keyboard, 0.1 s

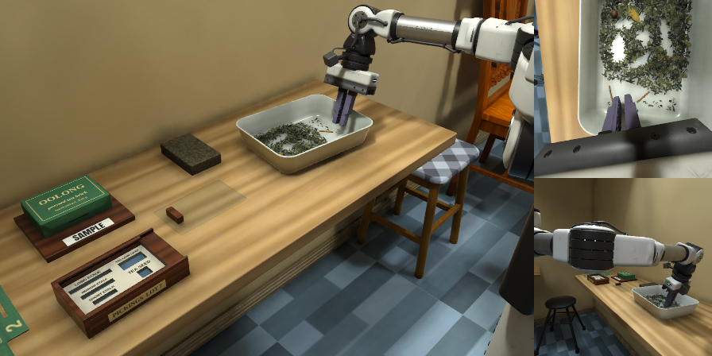R 168 544 1032, -22 94 -26, -77 0 63, 8. Base. Camera 1375, 0 57 82, 100 1 0

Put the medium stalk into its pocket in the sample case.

> d1 f2 s6
